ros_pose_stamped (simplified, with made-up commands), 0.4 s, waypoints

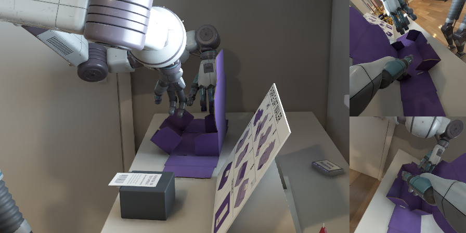R 525 169 126, -2 -15 -99, 23 96 -15, 0, tips 83 118 98, 33 100 130, 7 105 137. L 628 468 83, 1 19 -98, -10 98 19, 0, tips 83 -118 98, 33 -101 130, 7 -105 138. Base. Camera 671 -1273 543, -9 96 -27, 100 8 -4
right_pose: {position: {x: 0.5247, y: 0.1691, z: 0.1260}, orientation: {x: -0.114, y: -0.991, z: 0.075, w: 0.003}}
right_gripper: {position: 0.0000}
right_thumb: {thumb_x: 0.0833, thumb_y: 0.1177, thumb_z: 0.0982}
right_index: {index_x: 0.0329, index_y: 0.1005, index_z: 0.1297}
right_middle: {middle_x: 0.0066, middle_y: 0.1052, middle_z: 0.1372}
left_pose: {position: {x: 0.6276, y: 0.4682, z: 0.0830}, orientation: {x: -0.047, y: 0.994, z: 0.095, w: 0.007}}
left_gripper: {position: 0.0000}
left_thumb: {thumb_x: 0.0834, thumb_y: -0.1179, thumb_z: 0.0983}
left_index: {index_x: 0.0334, index_y: -0.1007, index_z: 0.1300}
left_middle: {middle_x: 0.0071, middle_y: -0.1047, middle_z: 0.1378}
base: {forward: 0.0000, left: 0.0000, turn_left: 0.000}

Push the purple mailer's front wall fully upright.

right_pose: {position: {x: 0.4411, y: 0.1361, z: 0.1141}, orientation: {x: -0.076, y: -0.994, z: 0.081, w: 0.007}}
right_thumb: {thumb_x: 0.0830, thumb_y: 0.1181, thumb_z: 0.0985}
right_index: {index_x: 0.0327, index_y: 0.1009, index_z: 0.1299}
right_middle: {middle_x: 0.0067, middle_y: 0.1056, middle_z: 0.1380}
left_pose: {position: {x: 0.6271, y: 0.4709, z: 0.0685}, orientation: {x: -0.049, y: 0.992, z: 0.117, w: -0.004}}
left_thumb: {thumb_x: 0.0832, thumb_y: -0.1183, thumb_z: 0.0984}
left_index: {index_x: 0.0333, index_y: -0.1006, index_z: 0.1299}
left_middle: {middle_x: 0.0064, middle_y: -0.1064, middle_z: 0.1401}
base: {forward: -0.0001, left: 0.0001, turn_left: 0.001}
